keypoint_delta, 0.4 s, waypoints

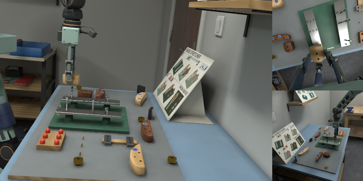R -229 273 1204, 0 100 1, 8 1 -100, 54. Base. Camera 1229, 3 25 97, 99 -10 0

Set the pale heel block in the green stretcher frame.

R500504499501500488500499510
